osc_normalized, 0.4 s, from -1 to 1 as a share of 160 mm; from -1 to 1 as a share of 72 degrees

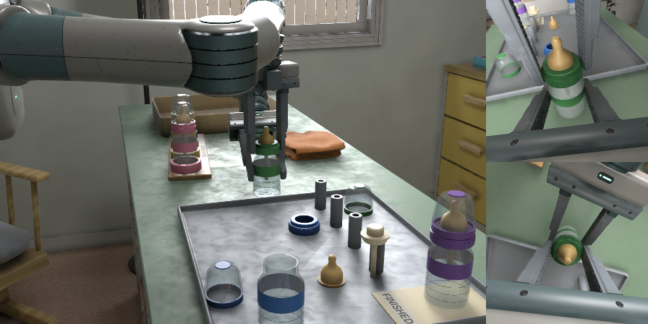R 609 -159 110, 0 0 -100, 100 9 0, 55. L 609 -164 51, -13 -86 -50, -99 15 0, 57. Base. Camera 259 -1221 442, 26 91 -31, 96 -28 -2

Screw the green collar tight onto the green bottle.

[0.001, 0.000, -0.002, -0.001, -0.001, -0.666, 0.27, 0.000, 0.000, 0.000, 0.000, 0.000, 0.000, 0.21, 0.000, 0.000, 0.000]
